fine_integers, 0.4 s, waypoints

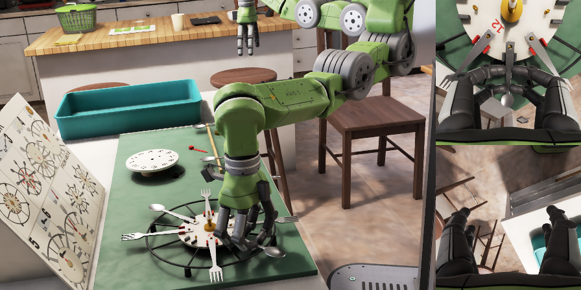R 516 -465 985, 0 0 -100, 0 100 0, 126, tips 18 -74 147, 18 74 147, -18 74 147, -18 -74 147. L 338 609 850, 0 -1 -100, -45 -89 1, 6, tips 18 11 130, 18 -10 131, -18 -9 131, -18 9 131. Base. Camera 171 1389 1362, 24 -90 -37, -97 -23 -8
51607,-46454,98507,-5,-31415,-2,12610,1842,-7386,14667,1842,7368,14672,-1842,7368,14672,-1842,-7368,14672,33844,60927,85014,30507,-7253,10,573,1845,1149,13039,1842,-1024,13058,-1842,-859,13098,-1842,909,13109,0,0,0

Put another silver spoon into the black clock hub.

51612,-46452,98507,-6,-31408,-17,12610,1842,-7381,14668,1842,7362,14674,-1842,7362,14675,-1842,-7362,14674,33830,60887,84948,30534,-7121,-2,1012,1845,1442,13038,1842,-1267,13070,-1842,-1118,13111,-1842,1166,13123,-15,-1,-1
